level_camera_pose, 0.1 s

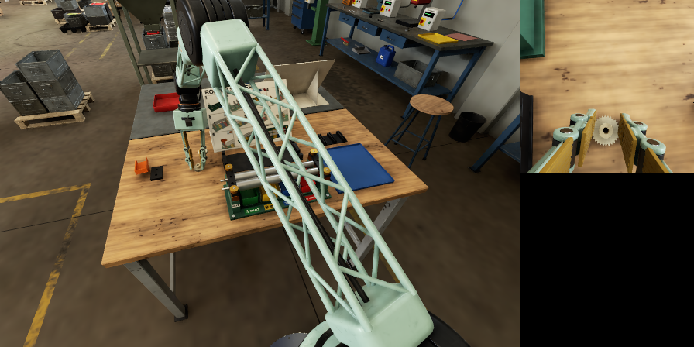R -288 699 765, 0 94 -34, -100 0 0, 36. Base. Head -15 45. Camera 738, 0 71 71, 100 0 0
R428675441500594466400500500036 B500500500 E500500

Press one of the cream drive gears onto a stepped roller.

R428675441500594466400500500000
